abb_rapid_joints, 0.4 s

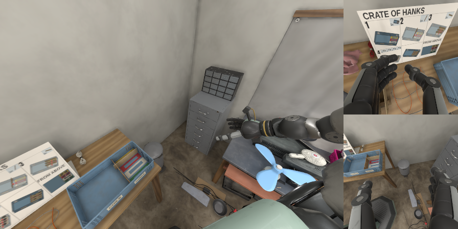R joints -4 146 -63 139 41 12 -173, 401 -393 406, 68 38 -63, 43 -90 -8, 126, tips 0 -75 145, 23 74 147, 0 74 147, -23 74 147. L joints -42 53 61 99 -64 -13 162, 407 690 281, 65 12 -75, 22 -98 3, 16, tips 0 18 145, 23 -16 147, 0 -15 146, -23 -15 147. Torso joints 879. Base. Camera 133 -27 816, 73 -26 -64, -33 -94 0
T_ROB_R: MoveAbsJ [-3.9,146.3,-62.7,138.9,40.8,11.8,-172.5], vmax, fine, tool0;
T_ROB_R: g_MoveTo 126.1;
T_ROB_R: Set_thumb [0.0,-75.3,145.1];
T_ROB_R: Set_index [23.0,73.6,146.7];
T_ROB_R: Set_middle [0.0,73.6,146.7];
T_ROB_R: Set_ring [-23.0,73.6,146.7];
T_ROB_L: MoveAbsJ [-42.5,53.3,61.2,99.0,-63.6,-13.5,161.6], vmax, fine, tool0;
T_ROB_L: g_MoveTo 15.7;
T_ROB_L: Set_thumb [0.0,17.9,144.9];
T_ROB_L: Set_index [23.0,-15.9,146.8];
T_ROB_L: Set_middle [0.0,-15.5,146.3];
T_ROB_L: Set_ring [-23.0,-15.3,146.8];
Set_torso [879.0];
Set_base [0.0,0.0,0.0];

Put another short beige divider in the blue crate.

T_ROB_R: MoveAbsJ [-3.8,146.4,-62.7,138.9,40.8,11.9,-172.4], vmax, fine, tool0;
T_ROB_L: MoveAbsJ [-42.7,46.2,61.2,91.7,-63.0,-17.2,154.2], vmax, fine, tool0;
T_ROB_L: g_MoveTo 15.5;
T_ROB_L: Set_thumb [0.0,18.0,144.9];
T_ROB_L: Set_index [23.0,-16.0,146.7];
T_ROB_L: Set_middle [0.0,-15.6,146.2];
T_ROB_L: Set_ring [-23.0,-15.2,146.8];
Set_base [0.0,-0.1,0.0];
